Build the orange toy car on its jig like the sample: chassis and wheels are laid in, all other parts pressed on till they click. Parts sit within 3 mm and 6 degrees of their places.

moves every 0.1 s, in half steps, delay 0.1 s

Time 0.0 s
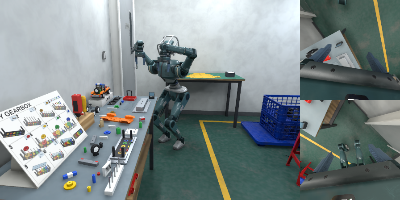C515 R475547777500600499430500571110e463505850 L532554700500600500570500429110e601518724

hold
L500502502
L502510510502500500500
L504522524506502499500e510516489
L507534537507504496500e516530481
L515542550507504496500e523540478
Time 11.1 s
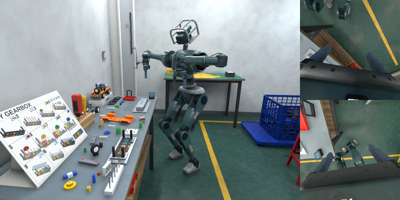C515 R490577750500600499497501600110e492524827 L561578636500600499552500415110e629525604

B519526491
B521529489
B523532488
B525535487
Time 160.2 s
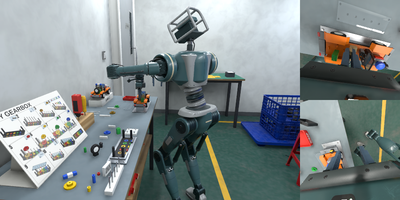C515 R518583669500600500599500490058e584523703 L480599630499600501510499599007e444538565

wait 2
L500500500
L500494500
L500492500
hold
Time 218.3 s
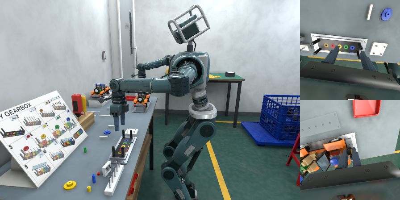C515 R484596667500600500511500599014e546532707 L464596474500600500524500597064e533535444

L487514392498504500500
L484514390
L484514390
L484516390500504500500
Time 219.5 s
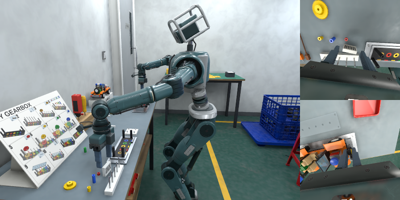C515 R484596667500600500511500599014e546532707 L458607420500600500528500596064e526538447

hold
hold
hold
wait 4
R500514500498500500500 L508510500500502502500
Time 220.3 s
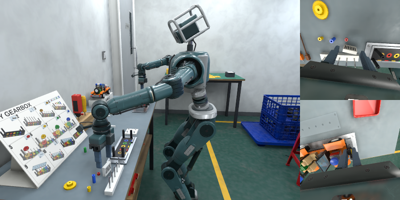C515 R484596667500600500511500599014e546532707 L458607420500600500528500596064e526538447

R500526500 L514520498
R502528500499500502500 L512524497
R500522498 L504522499
R500516500 L500520500
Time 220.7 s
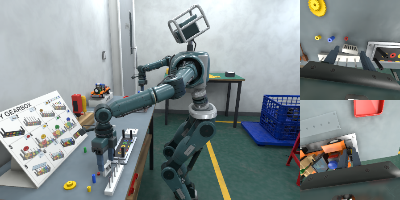C515 R484601666499600499511501599014e546533707 L460611419499600500529500596064e528538446

R500510500 L500516500500500500460
R500506500 L500510500500500500460
R500506500 L500502500500500500460
R500508500 L500500500500500500460
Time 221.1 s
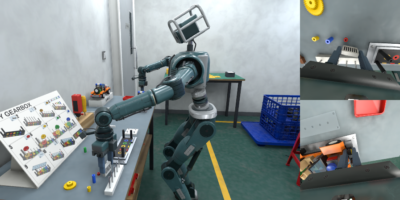C515 R484603666499600499511501599014e546534707 L460614419499600500529500596048e527539447

R500506500 L500500500500500500490
L500500500500500500490
L500500500500500500490
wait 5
R500510500500500498500
R500518500
R502526500
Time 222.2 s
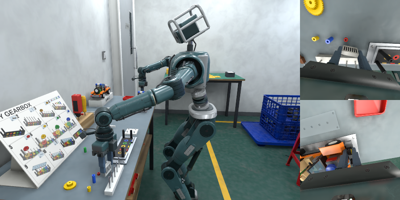C515 R484604666499600499511501599014e546534707 L460614419499600500529500596047e527539447

R502532500
R502534500
hold
hold
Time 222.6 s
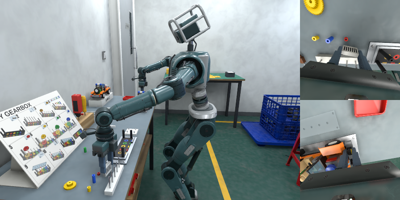C515 R484604667498600499511501599014e546534707 L460614419499600500529500596047e527539447

R502532500
R502520500
R502508500
R502504500
hold
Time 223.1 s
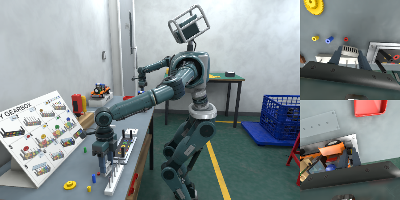C515 R484604666499600499511501599014e546534707 L460614419499600500529500596047e527539447

hold
hold
R502506500500500500510
R502506500500500500506
R500504500
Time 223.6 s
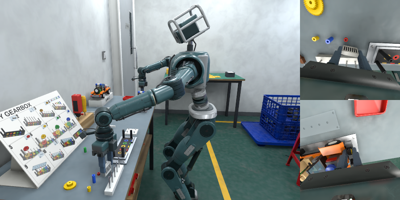C515 R484604666499600499511501599021e546534707 L460614419499600500529500596047e527539447

hold
R500496500 L500496502
R500476500 L500472506
R500452500 L501444512500502500500
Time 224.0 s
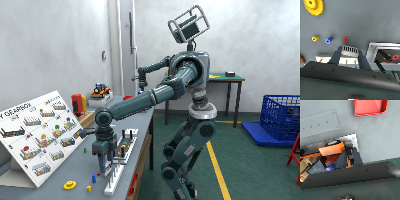C515 R484604666499600499511501599020e546534707 L460613420499600500529500596047e527539447

R500432500 L506428538502508500500
R500424500 L509424566502516500500
R500440502 L512436588500520500500
R500460502 L516448601500522500500
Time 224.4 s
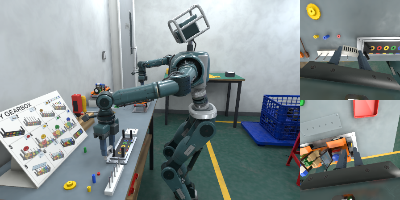C515 R484590666499600499511501599020e548531707 L461598429499600500537500593047e533535444

R498482500 L517458607501522498500
L516462610501522498500
L516468611502524500500
R500500500 L516470611502524500500
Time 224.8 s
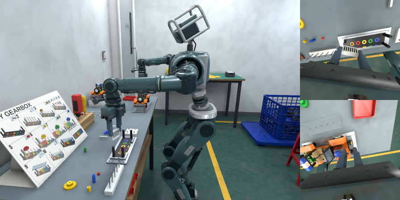C515 R484586666499600499511501599020e548530707 L464589451499600499551501586047e539532443

L518474613501524498500
L517478613502524500500
L517480613502526500500
L517480613502524500500
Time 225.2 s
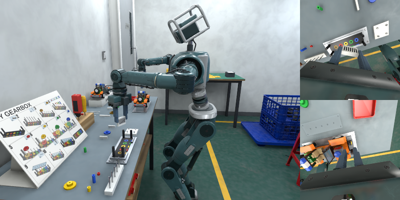C515 R484586666499600499511501599020e548530707 L468584475499600500565501576047e537532443

L517480613501524498500
L517480613501524498500e439502520
L517478613500524500500
L516478611500524500500
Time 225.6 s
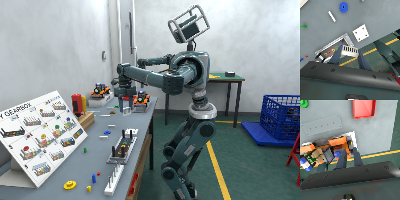C515 R484586666499600499511501599020e548530707 L471579499500600500578500563047e527534447

L518480613502524500500
L518480611502524500500
L518478611500524500500
L517478613500526500500
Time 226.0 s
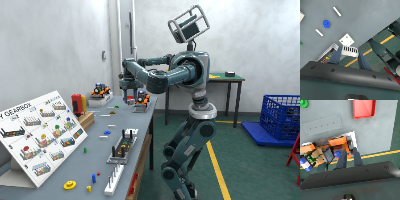C515 R484586666499600499511501599020e548530707 L474575519499600500587500550047e511535455

L516480611500524500500e420490576
L516480610502524500500
L516478610502524500500e432476590
L518480611500524500500e440464598
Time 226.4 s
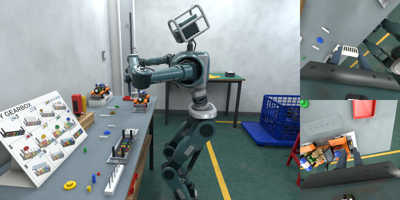C515 R484586666499600499511501599020e548530707 L478571543499600500594501534047e493533472

Re500496500 L517490607500522500500e450470597
L514502595502520500500
L510520562502514500500
L505532528
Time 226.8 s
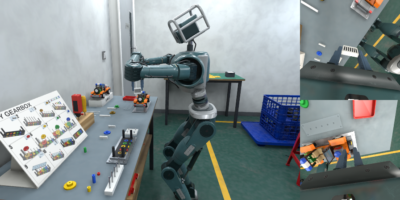C515 R484586666499600499511501599020e548529707 L481569568500600500599500516047e482528492

L501524506
hold
hold
hold
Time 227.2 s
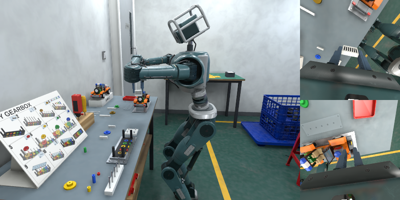C515 R484586666499600499511501599020e548529707 L482573569500600500599500515047e481530495

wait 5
B500499498
B501494492
B503486483
L499500502 B505478474
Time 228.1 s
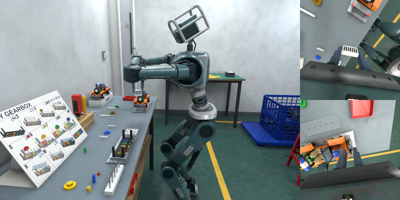C515 R485586669499600499512501599020e549529709 L481573572500600500599500514047e480530497

B506472467
B506468463
B506467460
B506466459
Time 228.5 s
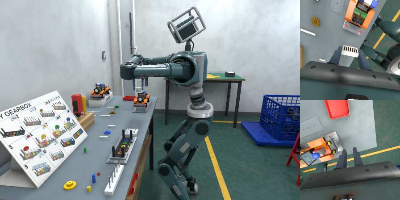C515 R494586690499600499522501598020e560529721 L481573593500600500600500504047e473530516

B506467460
B506471466
B505476471
B503483478
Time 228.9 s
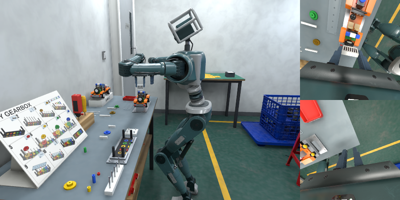C515 R507586712499600499533501595020e576529736 L483573617500600500600500493047e467530542

B502490487
hold
hold
hold
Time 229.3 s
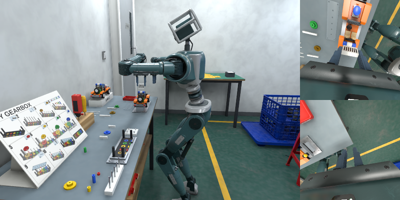C515 R511586718499600499536501593020e583529741 L484573624500600500599500489047e465530552

hold
hold
hold
hold
L501478512
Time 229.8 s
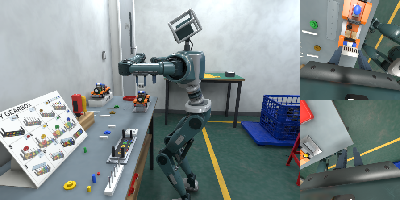C515 R511586717499600499536501593020e583529741 L484573624500600500599500490047e465530552

L504464530
L506482563
L508516589
L509538601
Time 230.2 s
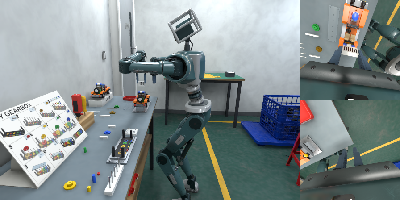C515 R511586717499600499536501593020e583529741 L484568630500600500599500489047e465528559

L512542602
L511542600
L509540593502502501500
L506538564
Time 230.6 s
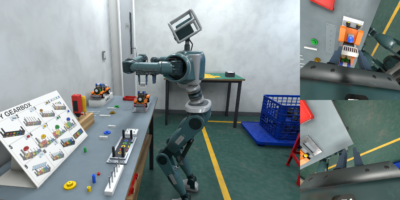C515 R511586717499600499536501593020e583529741 L486576651500600499599500489047e468531579

L502534532
L501520510
hold
hold
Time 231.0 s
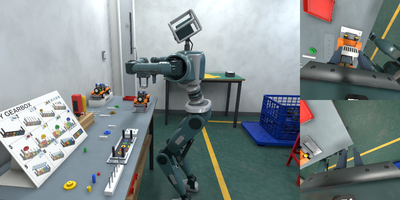C515 R511586717499600499536501593020e583529741 L487583660500600500599500489047e471534587

L500500500
hold
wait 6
L498514500
L498528499
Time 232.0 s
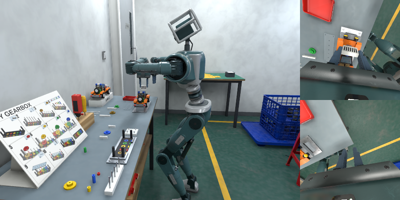C515 R511586717499600499536501593020e583529741 L487583660500600500599500489047e471534587

L498536499
L500538500
L500538500
L500538500
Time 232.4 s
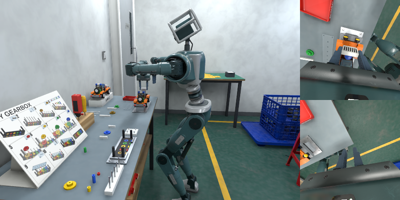C515 R511586717499600499536501593020e583529741 L487590660500600500599500489047e471537587

L500530500
L500522500
L500514500
L500510500
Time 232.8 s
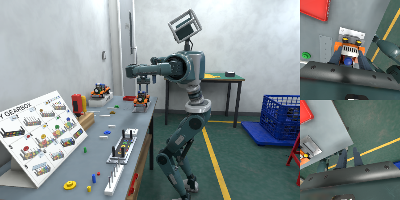C515 R511586717499600499536501593020e583529741 L487596660500600500599500489047e471540587

L500508500
L500508500
L500506500
L500506500
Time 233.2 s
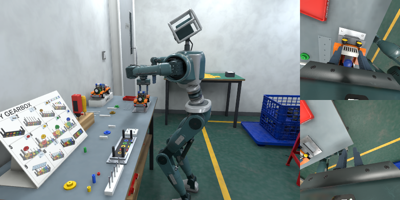C515 R511586717499600499536501593020e583529741 L487598660500600500599500489047e471541587

hold
L500506500498498500500
hold
hold
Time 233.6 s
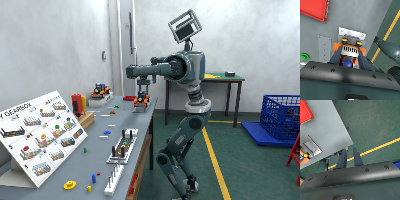C515 R511586717499600499536501593020e583529741 L487598660499600500599501489047e472541587

L500512500
L500518500
L500528498
L500534498
L500536498
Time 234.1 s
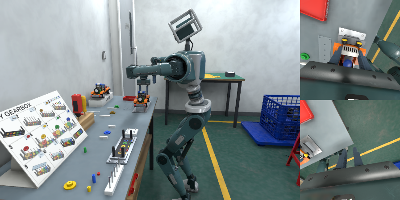C515 R511586717499600499536501593020e583529741 L487598660499600500599501489047e472541587

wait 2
L500534498
L500522498
L500510498
L500508500
hold
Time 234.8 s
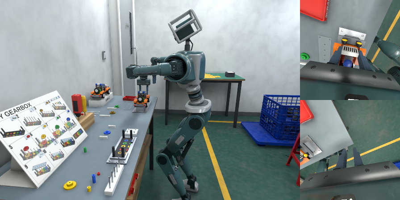C515 R511586717499600499536501593020e583530741 L487598660499600500599501489047e472541587

hold
hold
L500498500
L500492500
L500490500
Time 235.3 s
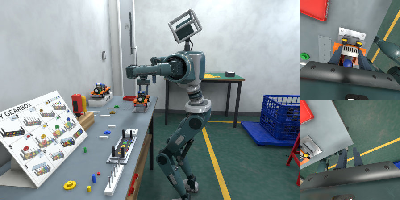C515 R511586717499600499536501593020e583529741 L487598660499600500599501489047e471541587

hold
hold
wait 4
L500500500
L500504500
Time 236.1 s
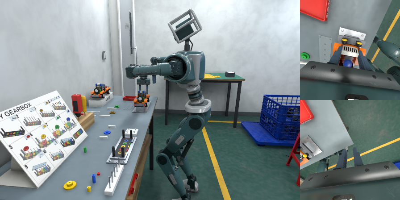C515 R511586717499600499536501593020e583529741 L487597660499600500599501489047e471541587

L500506500
L500506500500500500500
L500504500
hold
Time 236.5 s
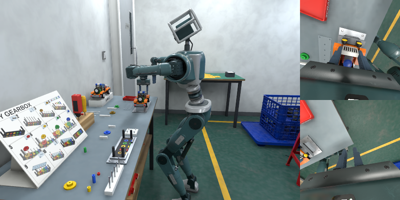C515 R511586717499600499536501593020e583529741 L487598660499600500599501489047e471541587

hold
L500502500500500500510
L500502500500500500506
hold
hold
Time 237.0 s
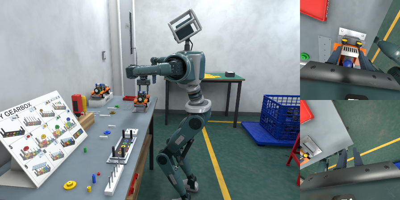C515 R511586717499600499536501593020e583529741 L487599660499600500599501489053e471541587

L500488500
L500464500
L498438492500500500507
L497422480
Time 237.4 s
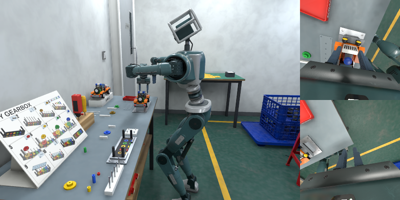C515 R511586717499600499536501593020e583529741 L487594660499600500599501489053e471540587

L495424456
L494442427
L491460409
L490466404
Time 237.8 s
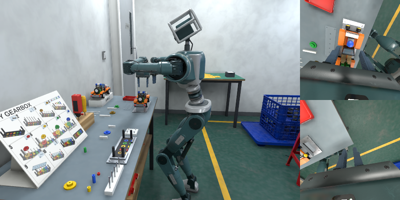C515 R511586717499600499536501593020e583529741 L486580649499600500599501489060e468532579

L490466404498500499500
L490464404
L490466405
L490466405
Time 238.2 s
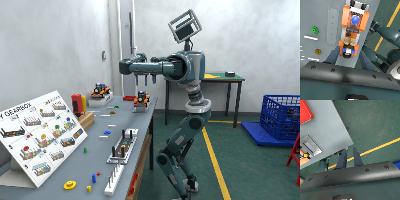C515 R511586717499600499536501593020e583529741 L484572629499600500599501489060e465529559

L490470405
L491478409
L494494429
L496514462
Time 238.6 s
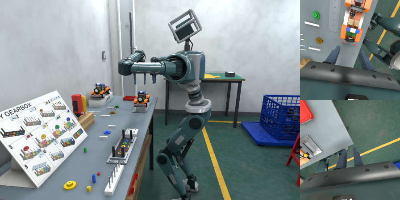C515 R511586717499600499536501593020e583529741 L482567611499600500599501489060e467528540

L498520486
L500512498
hold
hold
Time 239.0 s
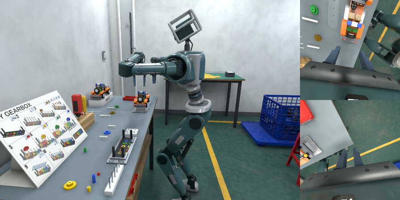C515 R511586717499600499536501593020e583529741 L482569606499600500599501489060e468529534

hold
hold
hold
hold
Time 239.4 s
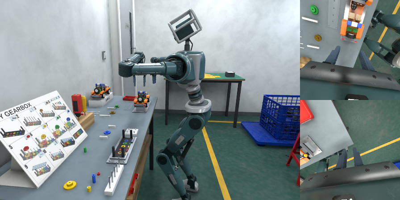C515 R511586717499600499536501593020e583529741 L482569606499600500599501489060e468529534

hold
hold
hold
hold
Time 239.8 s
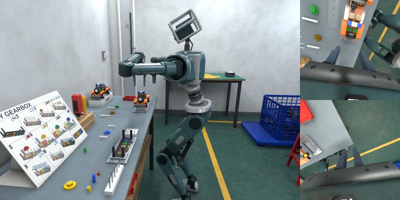C515 R511586717499600499536501593020e583529741 L482569606499600500599501489060e468529534

done
